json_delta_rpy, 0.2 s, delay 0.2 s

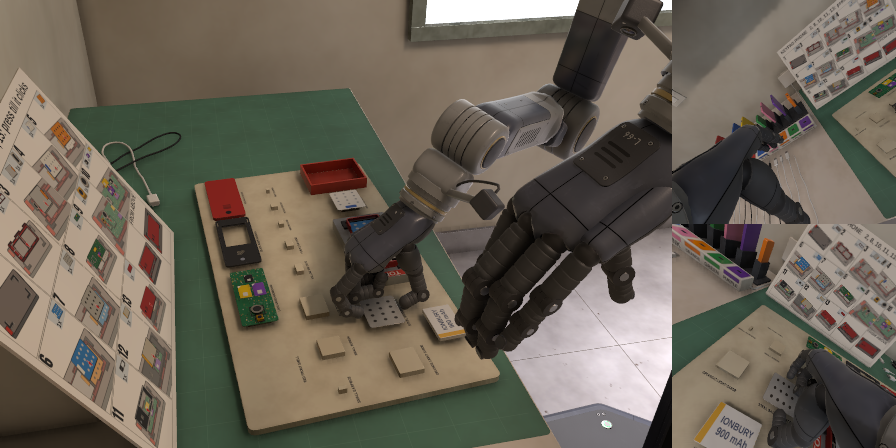R 494 -19 812, 0 13 -99, 100 2 0, 29, tips 16 16 107, 16 77 108, 6 44 73, -10 40 63, -21 39 58. L 477 261 1049, 0 0 -100, -100 0 0, 96, tips 15 12 123, 21 -106 124, 4 -106 125, -13 -107 122, -28 -104 102. Base. Camera 720 571 1350, -23 -81 -54, -96 27 0

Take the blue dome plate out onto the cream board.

{"right": {"position": {"x": -0.4, "y": -0.4, "z": 4.2}}}
